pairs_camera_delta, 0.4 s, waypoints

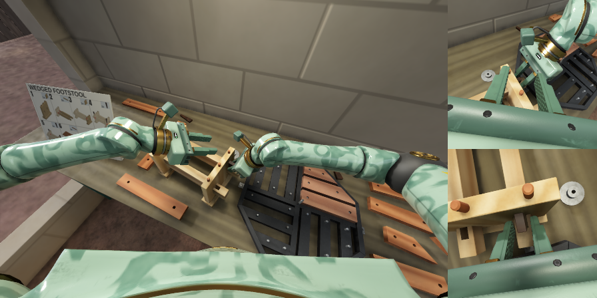R 37 66 579, -44 30 85, 52 -69 51, 26. L -42 -13 442, 81 4 59, 36 75 -55, 40. Base. Camera 615, 0 -61 -80

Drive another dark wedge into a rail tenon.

R: position x=+1 y=+0 z=-2 rotation rx=+0.3 ry=-0.1 rz=+0.1 grip=+3 | L: position x=+0 y=+0 z=+0 rotation rx=+0.0 ry=-0.1 rz=+0.0 | base forward=+0 left=+0 turn_left=+0.0
